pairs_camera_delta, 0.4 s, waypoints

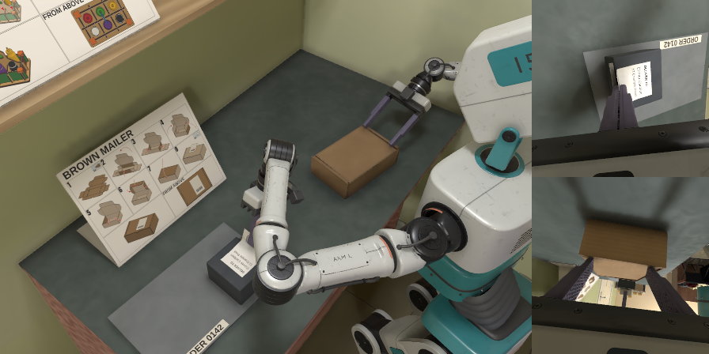R 360 -139 1546, -64 76 7, 63 58 -51, 98. L -29 160 1233, -23 82 52, -64 28 -72, 0. Base. Camera 1130, 0 -68 -74

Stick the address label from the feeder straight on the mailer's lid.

R: position x=+0 y=+4 z=+2 rotation rx=+0.0 ry=+0.4 rz=-0.5 grip=+1 | L: position x=-6 y=-9 z=-20 rotation rx=-0.1 ry=+0.1 rz=-0.1 grip=-1 | base forward=+0 left=+0 turn_left=+0.0
